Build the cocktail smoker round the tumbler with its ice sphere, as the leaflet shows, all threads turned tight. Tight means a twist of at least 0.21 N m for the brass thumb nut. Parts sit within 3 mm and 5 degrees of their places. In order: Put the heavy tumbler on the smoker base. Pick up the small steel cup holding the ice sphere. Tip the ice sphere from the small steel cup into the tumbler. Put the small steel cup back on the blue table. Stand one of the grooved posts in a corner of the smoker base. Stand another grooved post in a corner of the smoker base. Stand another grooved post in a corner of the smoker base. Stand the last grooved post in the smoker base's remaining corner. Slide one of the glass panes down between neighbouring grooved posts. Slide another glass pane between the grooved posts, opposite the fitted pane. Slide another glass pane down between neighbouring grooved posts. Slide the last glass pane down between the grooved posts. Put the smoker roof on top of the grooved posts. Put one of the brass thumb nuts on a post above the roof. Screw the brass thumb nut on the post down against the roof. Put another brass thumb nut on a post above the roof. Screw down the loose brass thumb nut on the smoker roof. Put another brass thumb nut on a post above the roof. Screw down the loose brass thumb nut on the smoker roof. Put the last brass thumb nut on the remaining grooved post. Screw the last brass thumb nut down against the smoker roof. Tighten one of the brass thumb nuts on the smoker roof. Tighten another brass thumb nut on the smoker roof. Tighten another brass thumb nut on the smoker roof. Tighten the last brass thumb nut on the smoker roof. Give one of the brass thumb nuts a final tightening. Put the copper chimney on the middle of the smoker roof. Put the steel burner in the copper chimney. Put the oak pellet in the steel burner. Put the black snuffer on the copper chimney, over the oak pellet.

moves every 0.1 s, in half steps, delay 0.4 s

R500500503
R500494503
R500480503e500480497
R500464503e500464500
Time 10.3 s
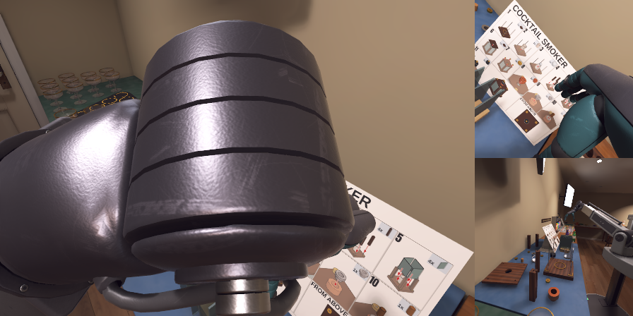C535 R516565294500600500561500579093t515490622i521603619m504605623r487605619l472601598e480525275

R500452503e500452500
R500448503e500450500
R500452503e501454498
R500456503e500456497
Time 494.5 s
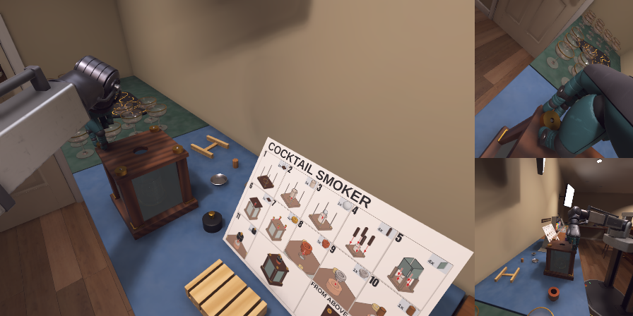C535 R407596409500600500434500575019t514527622i524560622m506563622r492528564l483531556e423548366

R504500501501610498500t505523491i498489497m499488495
R504500501501610498500t506526490i498488496m499486494
R504500501501612498500t506527489i497487496
R504500501501612498500i497486496m499485494
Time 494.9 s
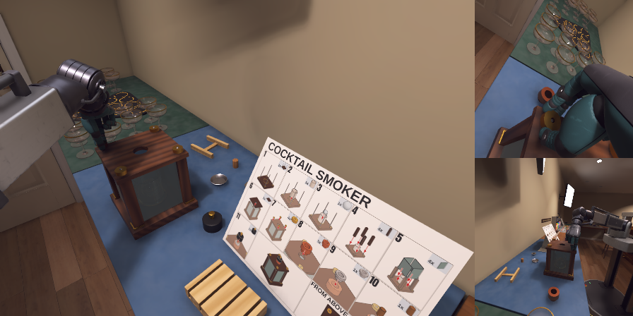C535 R407596410499600499475501597019t513528622i524560622m507564622r492528564l483531556e412548358

R504500501500612497500
R504500501500612497500
R506498499500612497500
R506498499498610499500
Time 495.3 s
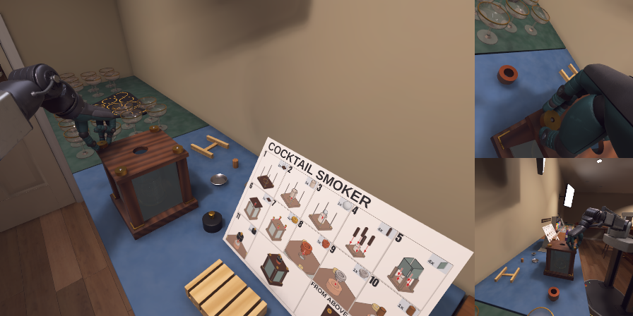C535 R407596410499600499554501584019t514528622i524561622m507564622r492528564l483531556e394548361

R504500498497610500500
R504498498498598499500
R503498500498556499500t506528489
R503498500497520500500
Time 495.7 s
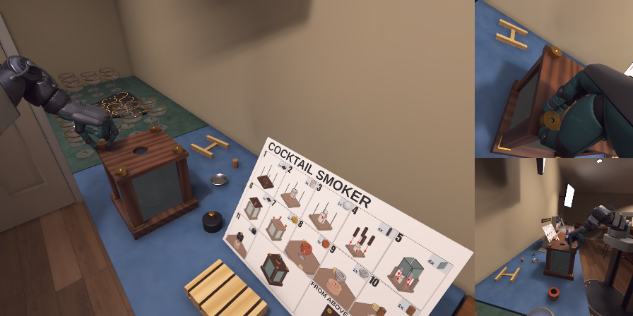C535 R408596410500600501599500517019t514528622i524560622m507563622r492528564l483531556e383548379

hold
hold
R503500500500494500500t504519494i498492498m499491496r500500499
R503500500500482500500t501505499i499498499m500498499r500500499
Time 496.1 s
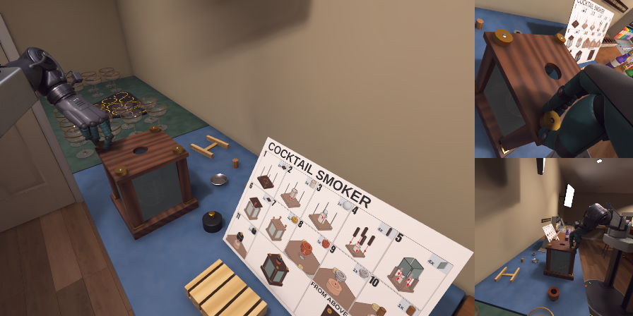C535 R408596410501600500592499462019t514527622i524559622m507563623r492528564l483531556e383548392

R502498501499446502500t500499500i500501500m500501500r499500500
R502498501499410502500r499500500
R501500498500394500500i500501500m500501500r500500499
R501500498500390500500t499500500m500501500r500500499
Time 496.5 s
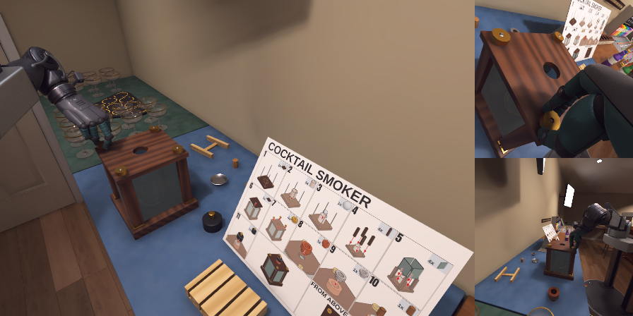C535 R408596410501600500594499465019t515527622i524560622m507563622r492528564l483531556e383548390

R501498498502390501500t499497500i500503501m500504500
R501498498502390501500t499494499i500512500m500507500r500501504l500500506
R501500498502392501500i500511499r500501506l500500505
R500500500502392501500t500499499i499509499l499500509
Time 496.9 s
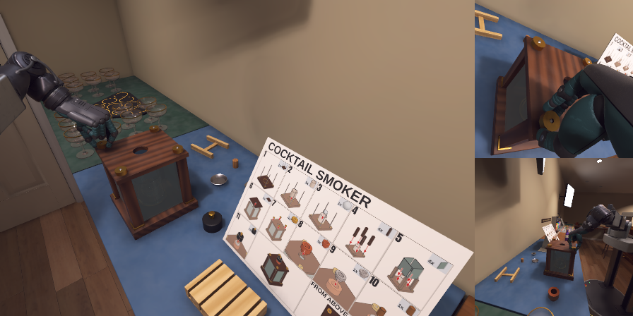C535 R408596410500600498596500529024t515525622i524562623m507565623r492528564l483531556e386548371

R502498501503392502500t501502500i499502499r499502508l500500505
R503498500502388504500i500499500l500500506
R503500500500390503500t501502500r499502506l500500505
R500500500500388503500
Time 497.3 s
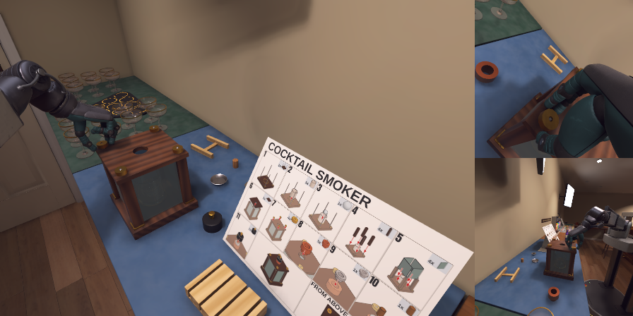C535 R407596410501600498544501590037t514520622i524572623m507571623r492529569l483531560e400548358

R500498500499388504500t500501500l500501502
R503498500499396504500r500500501l500501502
R503498500500434503500
Rl500501502
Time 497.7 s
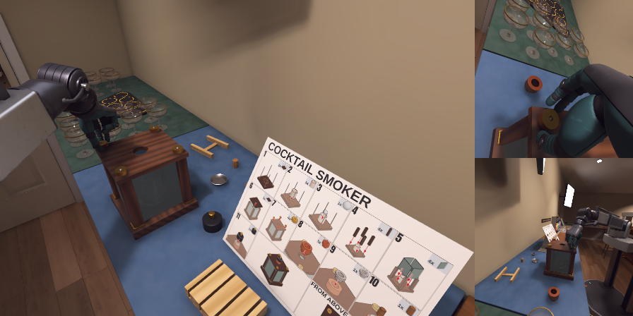C535 R407596410501600499465501594035t515522622i524572623m507572623r491531576l482531567e418548362

R501498498499496502500
hold
R502498501499500502500t500501500i500499500m500499500
Rt500504500i500496500m500495500
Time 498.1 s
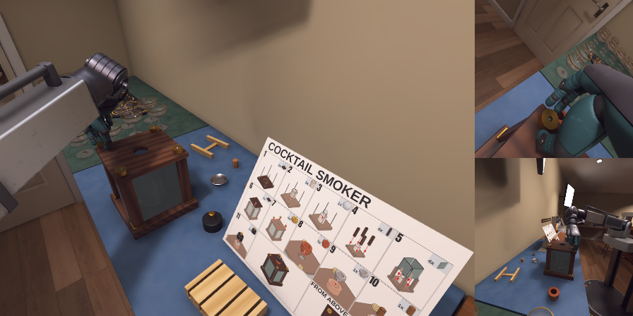C535 R407596410500600501418500558034t515523622i524572623m507572623r491531578l482531569e427547372

hold
R503500500t500504500i500496500m500495500
Rt500499500i500495500m500495500
hold
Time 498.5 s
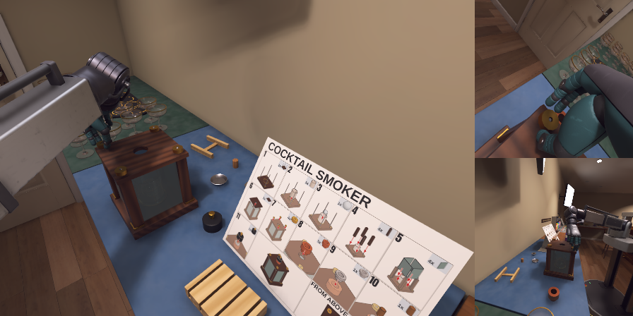C535 R407596410500600500418500557033t515523622i524572623m507571623r491531578l482532570e427547372

R503500500500508500500t500503500i499500500m500499500r500500499
R503500500500542500500t501510498i499498499m499497498r500499496l501500498
R503500500500578500500l502499496
R503498500500594500500t501508498r500499496
